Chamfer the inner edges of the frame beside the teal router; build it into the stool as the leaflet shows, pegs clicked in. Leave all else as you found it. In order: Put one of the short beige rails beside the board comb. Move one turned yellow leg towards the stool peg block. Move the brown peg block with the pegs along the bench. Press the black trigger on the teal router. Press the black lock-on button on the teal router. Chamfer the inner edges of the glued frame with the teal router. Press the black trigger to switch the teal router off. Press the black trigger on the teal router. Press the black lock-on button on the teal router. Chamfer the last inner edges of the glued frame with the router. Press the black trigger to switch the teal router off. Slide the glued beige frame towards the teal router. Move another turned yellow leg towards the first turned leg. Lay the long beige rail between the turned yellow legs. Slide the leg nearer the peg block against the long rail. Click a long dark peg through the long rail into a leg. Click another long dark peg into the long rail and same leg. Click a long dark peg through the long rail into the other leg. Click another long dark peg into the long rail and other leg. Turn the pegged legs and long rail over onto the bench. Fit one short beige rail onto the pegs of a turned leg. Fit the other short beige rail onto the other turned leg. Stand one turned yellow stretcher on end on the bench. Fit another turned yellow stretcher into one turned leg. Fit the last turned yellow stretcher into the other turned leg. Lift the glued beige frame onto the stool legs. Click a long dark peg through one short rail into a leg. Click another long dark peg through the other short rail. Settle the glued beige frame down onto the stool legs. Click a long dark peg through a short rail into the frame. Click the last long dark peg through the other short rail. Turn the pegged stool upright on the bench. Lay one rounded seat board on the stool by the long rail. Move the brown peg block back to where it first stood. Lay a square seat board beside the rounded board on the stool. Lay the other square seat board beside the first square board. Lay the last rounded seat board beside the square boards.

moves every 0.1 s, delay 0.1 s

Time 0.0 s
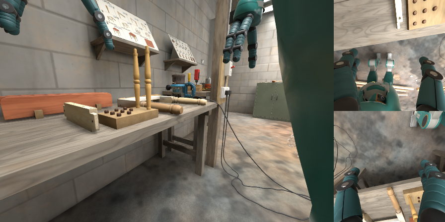C512 R555480337500600499423500436126t500425646i512574647m488574647e616445302 L453474315499600500577501564126t500575645i512426647m488426647e412430255 E460511

hold
R500498500 L500498500
R500495500e500501503 L500494500e500498501
R500490500e500499505 L501489499e501495501
R500485500e500494505 L501485500e501490500
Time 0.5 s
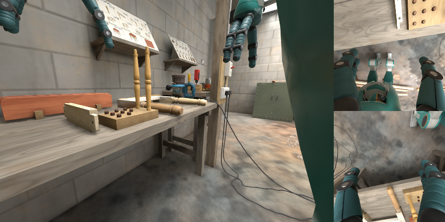C512 R555480337500600499423500436126t500425646i512574647m488574647e616447303 L453473315499600500577501564126t500575645i512426647m488426647e412431255 E460511

R500481499e500490505 L500481500e502486500
R500477500e499487505 L500476500e503482499
R500473500501500500500e498487506 L500474500e504481499
R500474500e498486505 L500475500e504480498
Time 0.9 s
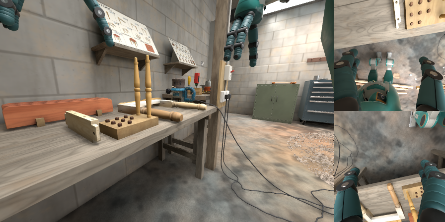C512 R555478337500600499423500436126t500425646i512574647m488574647e616451305 L454472314499600500577500564126t500575645i512426647m488426647e413433255 E460511

R500478500e499484503 L500478500501500501500e503481498
R500481500e499484503 L500480500e503483499
R499480500e499484503 L500480500e503482499
R499479500e499483503 L500478500e504480498
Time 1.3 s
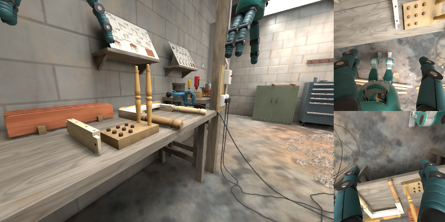C512 R555477336500600500423500436126t500425646i512574647m488574647e616453306 L454470314498600501577501564126t500575645i512426647m488426647e415433254 E460511

R500480500e499484502 L500480500e503481498
R500481500e500484501 L500481500e503482498
R500481500500500501500e500484500 L500481500e503482498
R500481500e500484500 L500481500e503482498
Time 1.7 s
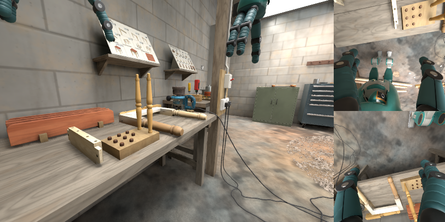C512 R556477336500600500423500436126t500425646i512574647m488574647e616454307 L454470313499600501577501564126t500575645i512426647m488426647e417433252 E460511

R500482500e500482500 L501481500e503481498
R500479500e500480501 L501478499e504478497
R500477500e500478500 L500477499e505477496
R500481499e501480499 L499481500e505480497
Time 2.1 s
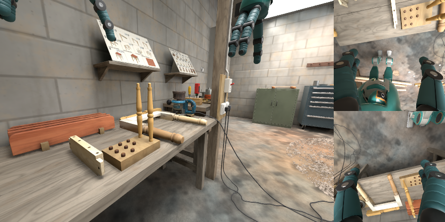C512 R557477335499600500423499436126t500425646i512574647m488574647e616456306 L456470312499600501577501564126t500575645i512426647m488426647e420434250 E460511

R501480499e501480499 L500481500e505480497
R500478500501500500500e502476498 L501477500e507476495
R500478500e502473497 L500477500e508475494
R500479500e502472496 L499479500e509477494
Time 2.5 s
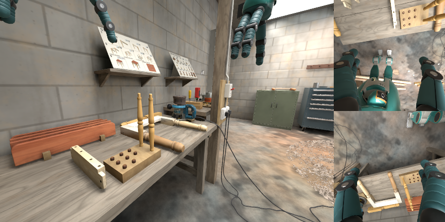C512 R558479333499600501423500436126t500425646i512574647m488574647e618457304 L457471311499600501577501564126t500575645i512426647m488426647e424435247 E460511

R500481500e502473496 L500482500e510479494
R500485500e503472495 L500486501e511481494
R500489501499500500500e503474494 L500491501e511485494
R500496501499500499500e500485498 L499499501e506494497
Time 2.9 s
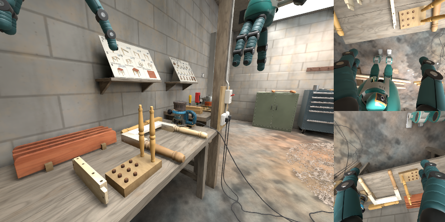C512 R559484332500600500423500436126t500425646i512574647m488574647e620457301 L457477310499600501577501564126t500575645i512426647m488426647e429438243 E460511

R499500502499500499500e498497502 L498503502499500499500
R499501501e498501502
Re500503501
hold
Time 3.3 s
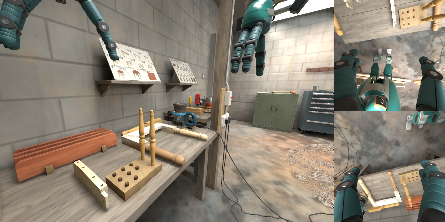C512 R558486333501600498423500436126t500425646i512574647m488574647e619455301 L457480310500600499577501564126t500575645i512426647m488426647e431440243 E460511

hold
E499503
E491517
E482535
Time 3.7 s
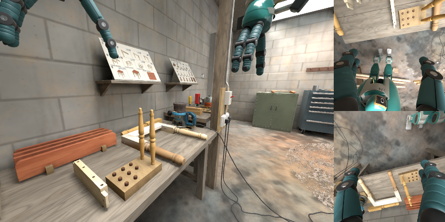C512 R558486333501600499423500436126t500425646i512574647m488574647e619456302 L457480310500600500577501564126t500575645i512426647m488426647e431439243 E460512

E477545
E482535
hold
hold
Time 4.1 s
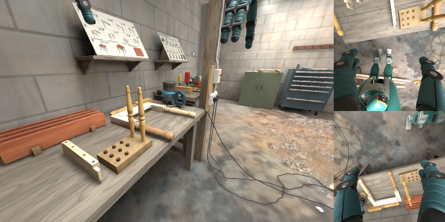C521 R549482338501600499429500430126t500425646i512574647m488574647e612452312 L450476306500600500571501570126t500575645i512426647m488426647e430435237 E455521

hold
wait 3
E502500
E516500
E544500
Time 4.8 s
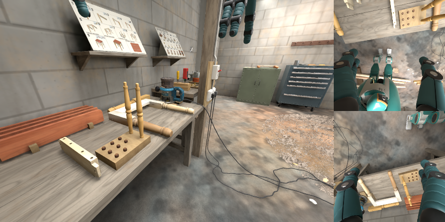C522 R548481338501600499429500429126t500425646i512574647m488574647e612451312 L449475306500600500571501571126t500575645i512426647m488426647e430435237 E455522

E578500
E607500
E622500
E619500
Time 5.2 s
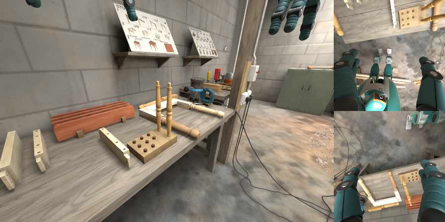C522 R577481321500600499412500452126t500425646i512574647m488574647e631451278 L474475318499600500587501548126t500575645i512426647m488426647e436435256 E471522

E599500
E566500
hold
hold
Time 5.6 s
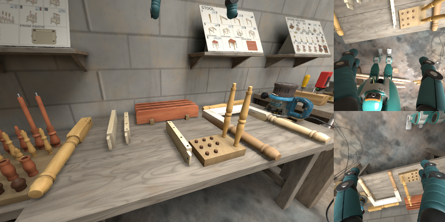C522 R611481277500600499400500496126t500425646i512574647m488574647e641451216 L517475320499600500600501505126t500575645i512426647m488426647e456435282 E497522

L500500500
hold
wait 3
E511500
E537500
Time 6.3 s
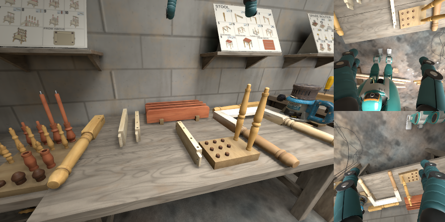C522 R614481272500600499400500500126t500425646i512574647m488574647e641451209 L521475320499600500600501500126t500575645i512426647m488426647e459435284 E500522

E571500
E602500
E620500
E621500
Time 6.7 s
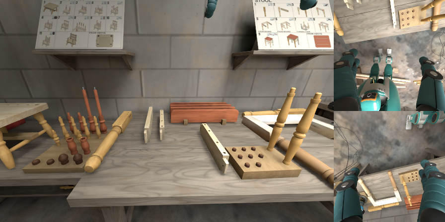C522 R622481243499600499403500525126t500425646i512574647m488574647e632451175 L544475312500600500597501475126t500575645i512426647m488426647e475435293 E515522

E605500
E574500
hold
hold
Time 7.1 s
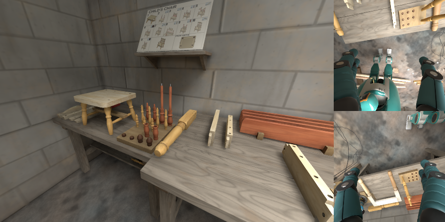C522 R616481186499600499425500567126t500425646i512574647m488574647e594451121 L579475283500600500575501434126t500575645i512426647m488426647e508435298 E542522

hold
hold
hold
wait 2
R500506505505500501500 L499515499494499497500t500492500i500509500m500509500
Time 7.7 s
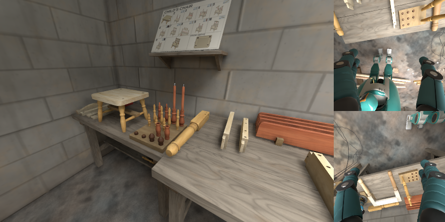C522 R614481179499600499430500571126t500425646i512574647m488574647e588451116 L582475278500600500571501429126t500575645i512426647m488426647e513435298 E545522

R499513511510500503500 L498531497488498495500t500488500i500512500m500512500
R498518517514501505500 L496542496482496494500t500489500i500511500m500511500
R499521520518501506500 L493546493477493493500t500491499i500511499m500511499
R499522521519501506500e492518487 L488545492475489495500t500493500i500511500m500511500
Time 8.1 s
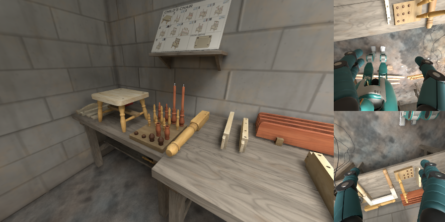C522 R613486184495599513430487571126t500425646i512574647m488574647e587455113 L581487276506599485573485433110t500564646i512437647m488437647e508444308 E545522

R498520521519501505500 L485540492475486497500t500494500i500511500m500511500
R497517521519502505500 L486532494476484498500t500494500i500512500m500512500
R497515522519503505500 L487527496477482499500t500493500i500512500m500512500
R498513522519503505500 L488522499478480500500t500492500i500512500m500512500
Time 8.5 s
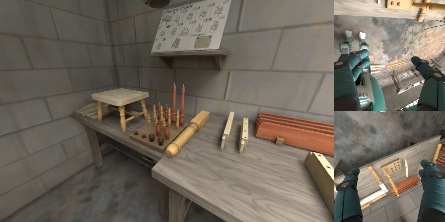C522 R612495194487591540434462565126t500425646i512574647m488574647e584464109 L576505272519586453582460459089t500556646i512450647m488450647e495464324 E545522

R498511522519503505500 L490518502480478501500t500492500i500512500m500512500
R498509522519504505500 L491516506482477503500t500491500i500511500m500511500
R498506522518504505500 L492515509483477503500t500491500i500505500m500505500
R499504521518505505500 L494515513484476503500t500491500i500504500m500505500
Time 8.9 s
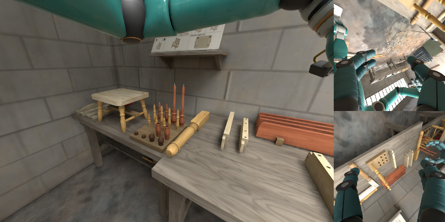C522 R612500205483574565441440554126t500425646i512574647m488574647e581474106 L572513272536569438589455502065t500547646i512465647m488465647e480478331 E545522

R499503521518506505500 L494515516486476504500t500489500
R500501520518506505500 L494515519487475505500t500497499i500504499m500504499
R501500519518506505500 L493516522488475506500t500488498i500512498m500511498
R502498519518507505500 L492517525489474507500t500499500i500501500m500501500
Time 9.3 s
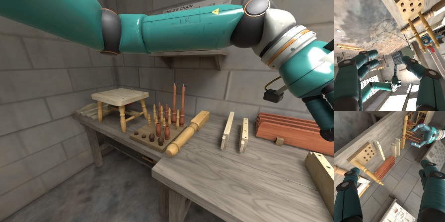C522 R612501215485552584450423539126t500425646i512574647m488574647e579486105 L569519279556558441583465544050t500536646i512468647m488469647e465483335 E545522

R502497518517508505500 L491518527490474507500t500490498i500505499m500505499
R503496517517508506500 L488519529490474508500t500501501i500495501m500495501
R504495515517508506500 L486521530491474509500
R505495514517509506500 L484522532492474510500
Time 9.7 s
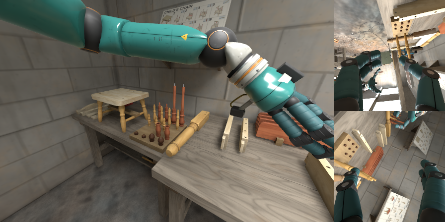C522 R613499223492527596461411522126t500425646i512574647m488574647e575499108 L565527291570557458561483578038t500529644i512474646m488474646e454481337 E545522

R506495513516509506500 L481523531493474511500
R507494513516510507500 L478525532493474512500
R507494511515510507500 L476524531494474512500
R507495510515510507500 L472524530494474513500
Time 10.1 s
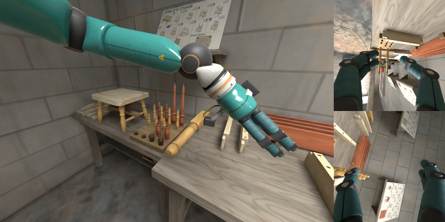C522 R616496229505502600472404503126t500425646i512574647m488574647e571513112 L557538306573565480527500596045t500532646i512470647m488470647e445482337 E545522

R508495509514511508500 L470525529494474513500
R509496508514511509500 L468525527494475514500e486502498
R510497507513511509500 L465524525494475514500e488499499
R511498507513512510500 L463522522494475515500e489499499
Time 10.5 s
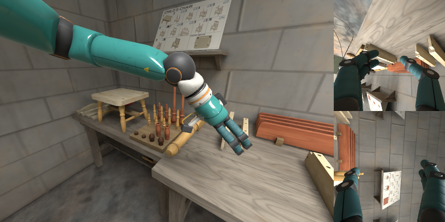C522 R620494233522482596483403485126t500425646i512574647m488574647e566523118 L544549319562578500487510599045t500532646i512470647m488470647e437485335 E545522

R511498506512512511500 L461521519494476516500e492499499
R511499505511511511500 L461518517494476516500e494497499
R511500505511511511500 L461517513493477516500e495497499
R511500506511511512500 L463514509492477516500e497497500
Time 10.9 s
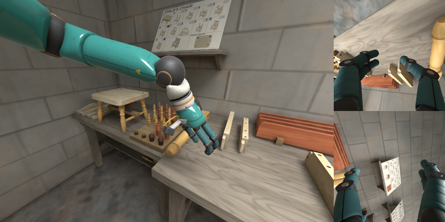C522 R626492236542470586495405470126t500425646i512574647m488574647e566527122 L526558329540591512449511585045t500532646i512470647m488470647e432484335 E545522

R511501506509510512500 L465512506492477516500
R512500505507510511500 L467508503491477516500
R511497504506508509500 L471503500489478515500
R511495503506506508500 L477499496488478514500
